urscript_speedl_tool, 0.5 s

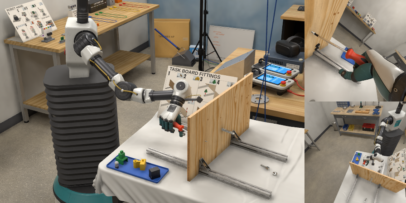R 52 986 1675, -10 98 -16, -53 -19 -83, 0, tips 53 18 120, 18 30 101, 6 35 68, -11 36 64, -23 38 56. Base. Camera 1853, -1 44 90, 100 3 0

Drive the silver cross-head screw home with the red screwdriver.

speedl(in_tool([0.003, -0.022, -0.004, 0.38, 0.01, 0.11]), a=5)
rq_move(254)
set_thumb([0.000, 0.000, 0.000])
set_index([0.000, 0.000, 0.000])
set_middle([0.000, 0.000, 0.000])
set_ring([0.005, -0.002, -0.009])
set_little([0.003, -0.003, -0.003])
set_base([0.000, 0.000, 0.000])
